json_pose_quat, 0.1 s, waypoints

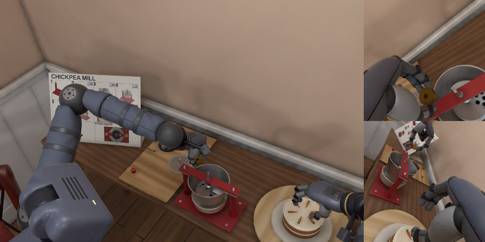R 584 -263 228, 3 34 -94, 7 94 34, 36, tips 15 21 124, 24 73 126, 6 72 125, -10 40 66, -21 39 60. L 531 93 218, -1 1 -100, -98 -20 0, 21, tips 15 -27 124, 24 -63 125, 6 -64 125, -10 -43 56, -22 -42 50. Camera -11 -473 1096, 49 56 -67, 70 -71 -9
{"right": {"position": [0.584, -0.263, 0.228], "rotation": [0.008, 0.038, 0.984, 0.173], "gripper": 0.036, "thumb": [0.015, 0.021, 0.124], "index": [0.024, 0.073, 0.126], "middle": [0.006, 0.072, 0.125], "ring": [-0.010, 0.040, 0.066], "little": [-0.021, 0.039, 0.060]}, "left": {"position": [0.531, 0.093, 0.218], "rotation": [0.001, -0.776, 0.631, 0.004], "gripper": 0.021, "thumb": [0.015, -0.027, 0.124], "index": [0.024, -0.063, 0.125], "middle": [0.006, -0.064, 0.125], "ring": [-0.010, -0.043, 0.056], "little": [-0.022, -0.042, 0.050]}}

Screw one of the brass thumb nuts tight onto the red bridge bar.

{"right": {"position": [0.584, -0.262, 0.228], "rotation": [0.008, 0.037, 0.984, 0.174], "index": [0.023, 0.073, 0.126], "middle": [0.005, 0.072, 0.125], "ring": [-0.010, 0.041, 0.066]}, "left": {"position": [0.548, -0.014, 0.207], "rotation": [0.000, -0.876, 0.483, 0.003], "gripper": 0.007, "thumb": [0.017, -0.047, 0.118], "index": [0.022, -0.053, 0.122], "middle": [0.006, -0.054, 0.121], "ring": [-0.010, -0.041, 0.057], "little": [-0.021, -0.041, 0.051]}}
